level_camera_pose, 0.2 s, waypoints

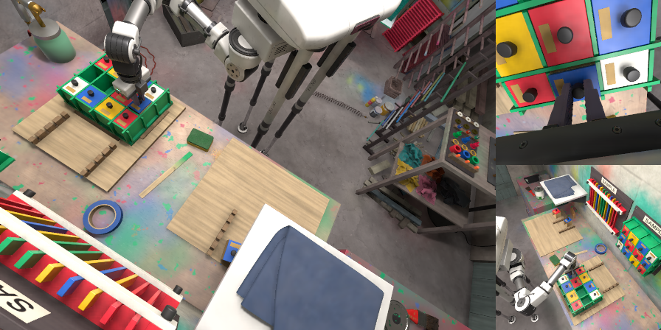R -230 737 509, 0 100 1, 51 0 86, 16. Base. Camera 1753, 21 91 36, 97 -22 0
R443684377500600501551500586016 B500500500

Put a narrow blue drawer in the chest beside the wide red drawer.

R443688377500600501551500586000
